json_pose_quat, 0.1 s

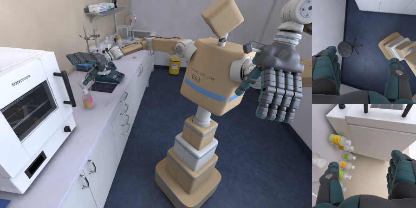R 626 -546 292, 96 0 -26, 26 16 95, 156, tips 0 -96 181, 43 93 184, 14 93 184, -14 93 184, -43 93 184. L 298 337 442, 26 4 -97, -56 -81 -18, 156, tips 0 97 180, 43 -93 183, 14 -93 183, -14 -93 183, -43 -93 183. Camera 846 474 726, -52 -63 -58, -79 62 4
{"right": {"position": [0.626, -0.546, 0.292], "rotation": [0.461, 0.516, 0.605, 0.394], "gripper": 0.156, "thumb": [0.000, -0.096, 0.181], "index": [0.043, 0.093, 0.184], "middle": [0.014, 0.093, 0.184], "ring": [-0.014, 0.093, 0.184], "little": [-0.043, 0.093, 0.184]}, "left": {"position": [0.298, 0.337, 0.442], "rotation": [0.060, -0.944, 0.304, -0.116], "gripper": 0.156, "thumb": [0.000, 0.097, 0.180], "index": [0.043, -0.093, 0.183], "middle": [0.014, -0.093, 0.183], "ring": [-0.014, -0.093, 0.183], "little": [-0.043, -0.093, 0.183]}}

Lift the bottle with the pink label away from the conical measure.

{"right": {"position": [0.614, -0.552, 0.263], "rotation": [0.445, 0.524, 0.652, 0.319]}, "left": {"position": [0.298, 0.336, 0.442], "rotation": [0.060, -0.944, 0.304, -0.117]}}
